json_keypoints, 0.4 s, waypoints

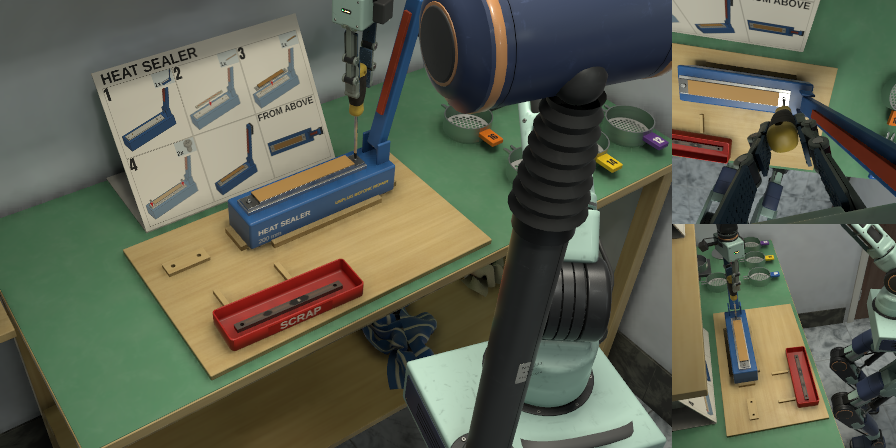R 621 49 1017, 0 -1 -100, 62 -78 0, 31. Camera -561 508 1806, 70 -25 -66, -32 -95 2
{"arm": {"points": [621.2, 49.5, 1136.8, 605.1, 68.8, 1016.7, 636.8, 28.9, 1016.9]}}

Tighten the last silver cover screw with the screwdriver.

{"arm": {"points": [623.3, 51.4, 1132.7, 625.4, 60.7, 1012.7, 619.5, 41.5, 1012.8]}}
